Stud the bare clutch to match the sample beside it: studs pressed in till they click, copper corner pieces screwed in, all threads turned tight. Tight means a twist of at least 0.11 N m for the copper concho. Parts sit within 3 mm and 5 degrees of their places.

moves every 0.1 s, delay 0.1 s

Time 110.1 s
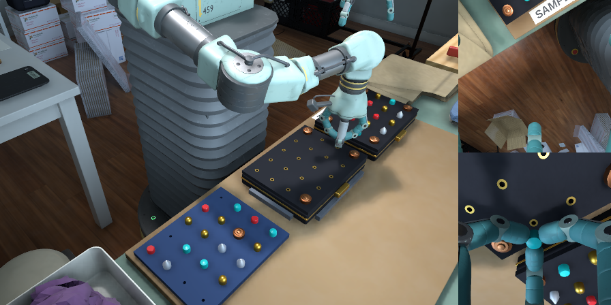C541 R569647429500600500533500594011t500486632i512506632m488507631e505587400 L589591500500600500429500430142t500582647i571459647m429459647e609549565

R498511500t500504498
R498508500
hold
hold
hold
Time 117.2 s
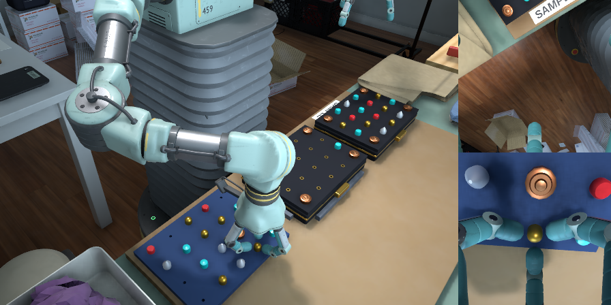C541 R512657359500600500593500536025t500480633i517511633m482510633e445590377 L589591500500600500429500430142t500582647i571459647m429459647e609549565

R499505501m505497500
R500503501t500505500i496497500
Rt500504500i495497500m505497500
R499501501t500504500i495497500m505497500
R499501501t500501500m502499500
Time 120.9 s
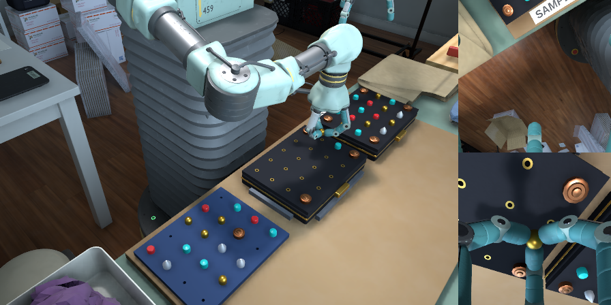C541 R559644435500600500573500568010t500487632i512506632m488506632e500587396 L589591500500600500429500430142t500582647i571459647m429459647e609549565

R504502511501495500500
hold
hold
R499499500
hold
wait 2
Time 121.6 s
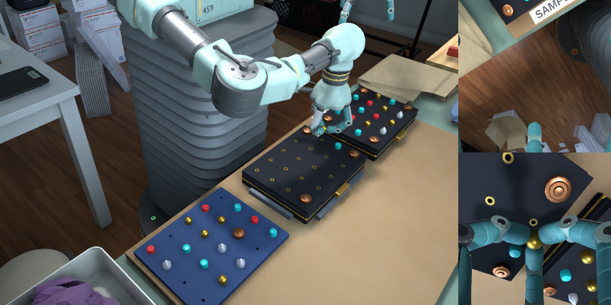C541 R561644437500600501570500571010t500487632i511506632m488506632e502588398 L589591500500600500429500430142t500582647i571459647m429459647e609549565

hold
hold
R498498499
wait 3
R499505500
R499512500
R499516500
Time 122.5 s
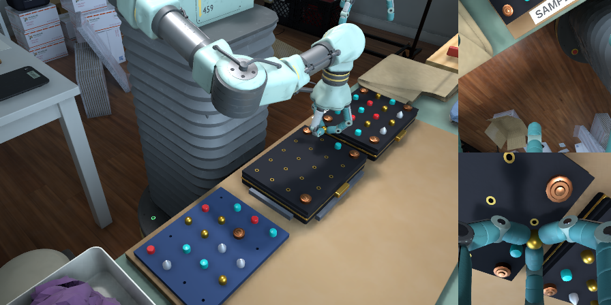C541 R561646437500600501570500571010t500487632i511506632m488506632e502588398 L589591500500600500429500430142t500582647i571459647m429459647e609549565

R498515500
R499511500
R499507500
R499504500t500503498i494496496m507496495
hold
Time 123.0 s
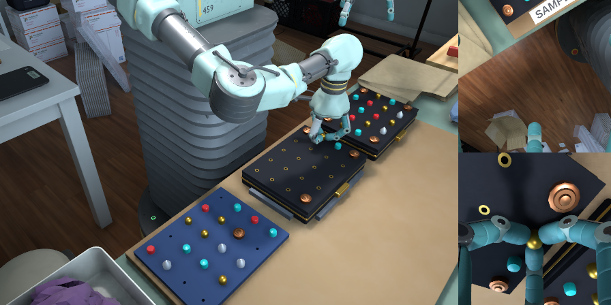C541 R561651437500600501570500571010t500487632i511506632m488506632e501591399 L589591500500600500429500430142t500582647i571459647m429459647e609549565

hold
R498499500
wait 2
Rt500502499i497498498m503498498
Rt500499500i499500500m501500500
Rt500498500i501501500m499501500
Rt500497500i503501500m498501500
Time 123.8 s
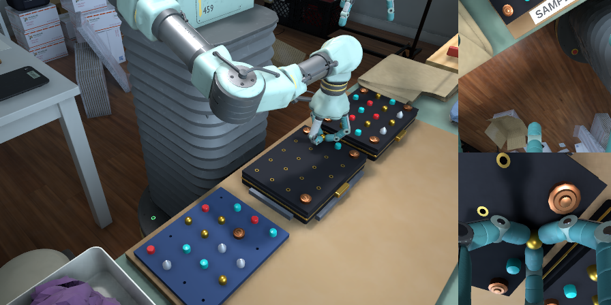C541 R561651437500600501570500571012t500486632i512507632m488507632e501592399 L589591500500600500429500430142t500582647i571459647m429459647e609549565

Ri503501500m498501500
hold
Ri501501500
Ri501501500
R499497500m499501500
R499493500t500499501
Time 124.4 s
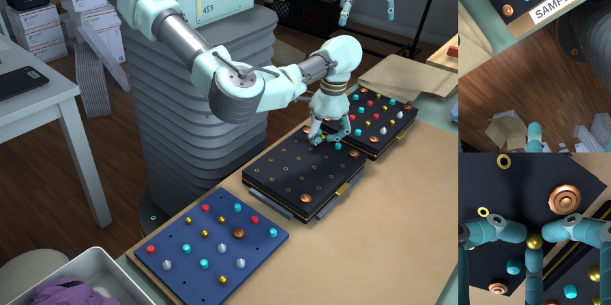C541 R560651437500600501570500571018t500483632i515508632m485508633e501592399 L589591500500600500429500430142t500582647i571459647m429459647e609549565

R499492500t500504501i496498500m505498500
R499493500m505498500
Rt500505500i496498500
Rt500505500i496498500m500499500
Rt500500499i498499500
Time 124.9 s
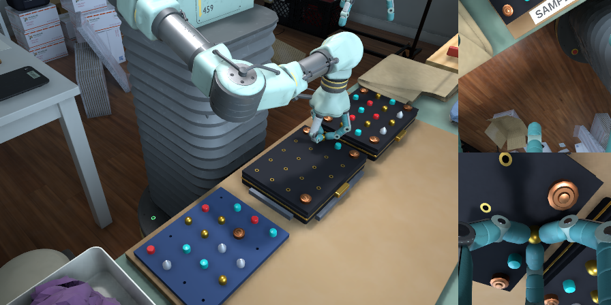C541 R561649437500600501570500571010t500487633i512507633m488507633e502591398 L589591500500600500429500430142t500582647i571459647m429459647e609549565

Rt500503498i495497497m506496496
R498500500t500502497i496497496
R498503500t500504498i496497497m507497496
R497508500i495497497
R496515501t500505498i494497496m507496496
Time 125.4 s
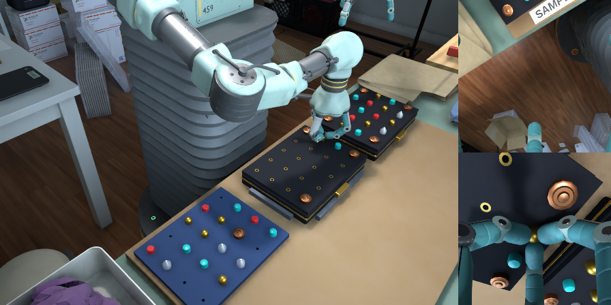C541 R561649437500600501570499571009t500488632i511506632m489506632e502591398 L589591500500600500429500430142t500582647i571459647m429459647e609549565

R496518501i493497496m508496496
Rt500506497i492496495m509495495
hold
Rt500507497i491495495m510494495
R495515501
Rt500508497i490494494m512493494
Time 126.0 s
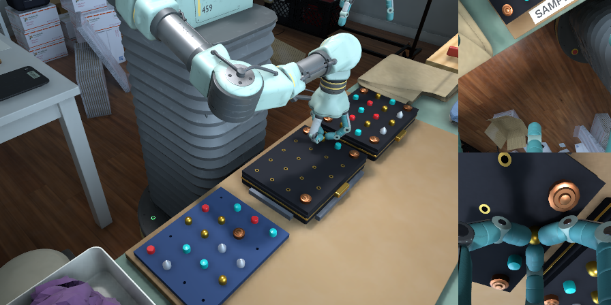C541 R561650437501600500570499571010t500488630i511506631m489507631e501591398 L589591500500600500429500430142t500582647i571459647m429459647e609549565

hold
R496510501t500504498i494497497m507496497
R497501500t500500501i499500500m501500500
R496492498t500498500i501501500m499501500
R493482494t500497500i503501500m498501500
R485478483499488500500t500495500i504502500m496502500
R474480468499468499500t500493501i507504501m494503501
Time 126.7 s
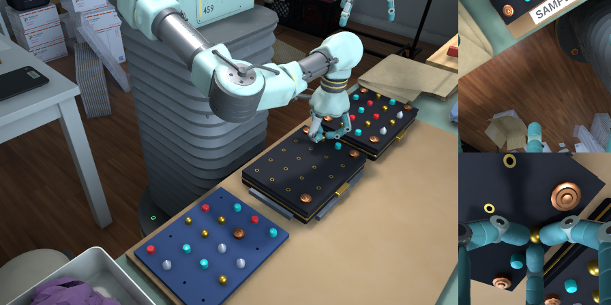C541 R559647435500600500569500573014t500485630i513508630m487508630e500589396 L589591500500600500429500430142t500582647i571459647m429459647e609549565

R464488455500449500500t500493502m494503502
R458494446500437500500i505503502m495503502
R455497443500432501500t500497501
R455498443500431500500i502501501
R455498444500430500500t500499500
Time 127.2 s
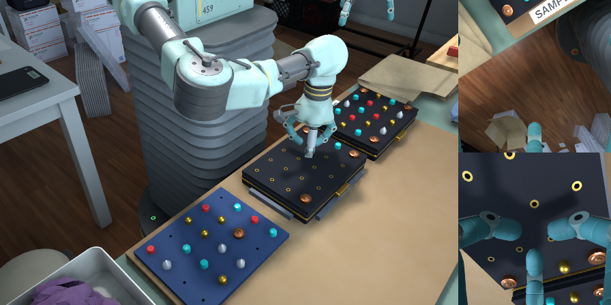C541 R544644416500600500497500600029t500478632i520511632m481512633e482578382 L589591500500600500429500430142t500582647i571459647m429459647e609549565

R455499444500430500500m499500500
R455499444500430500500
R455499443500430500500
R455499443500430500500
R455499443500429500500
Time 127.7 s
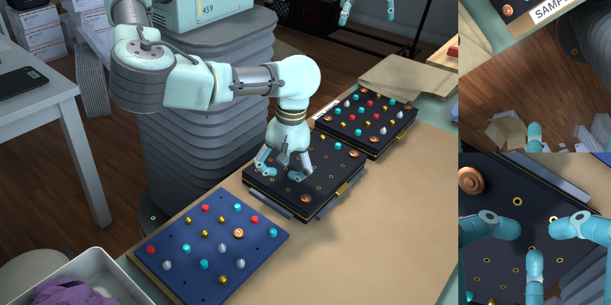C541 R526644395500600500418500557030t500477632i520512633m480512633e460567374 L589591500500600500429500430142t500582647i571459647m429459647e609549565

R456499445500429500500
R459499449500429500500
R463501454499430500500
R468505460499430500500
R473510467499430500500
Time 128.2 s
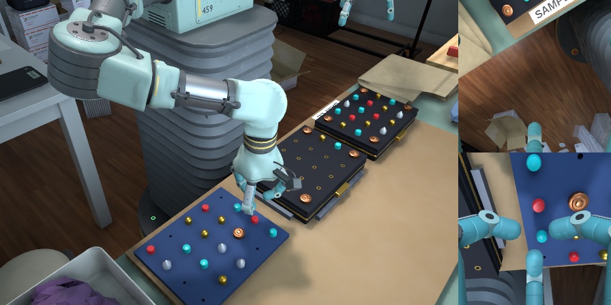C541 R510645375500600500406500466030t500477632i520512633m480512633e444561372 L589591500500600500429500430142t500582647i571459647m429459647e609549565

R479514474500429500500
R485515481500429500500
R490515488500429500500
R493511493500441500500
R496507497499461500500
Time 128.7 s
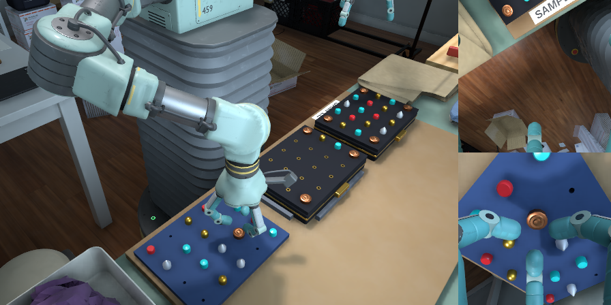C541 R504650368500600500471500404030t500477632i520512633m480512633e440560372 L589591500500600500429500430142t500582647i571459647m429459647e609549565

R498502499
hold
R499499501500497500500
hold
hold
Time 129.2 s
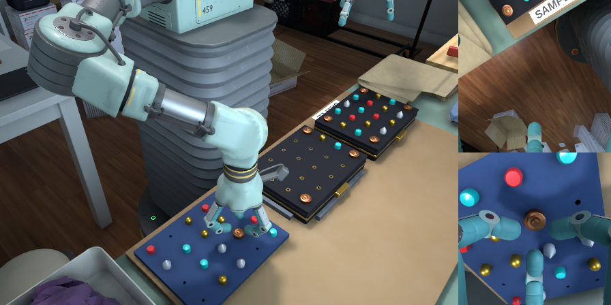C541 R503651367500600500488500401030t500477632i520512633m480512633e440560372 L589591500500600500429500430142t500582647i571459647m429459647e609549565

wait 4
R500499501
hold
hold
R500507501
R500514501
R500518501
R500516501
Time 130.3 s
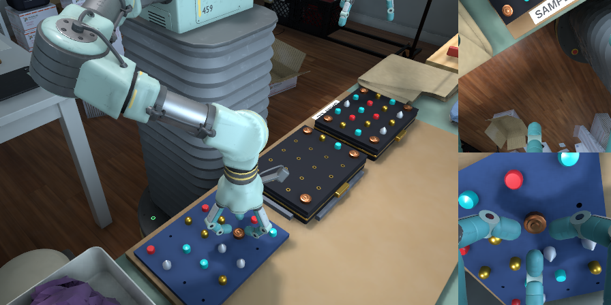C541 R504654367500600500488500401030t500477632i520512633m480512633e442562372 L589591500500600500429500430142t500582647i571459647m429459647e609549565

R500511501
R500508501t500504500i496498500m504498500
Rt500505500
R499503501i496497500m504498500
R499502501t500503501i496497500m504497500
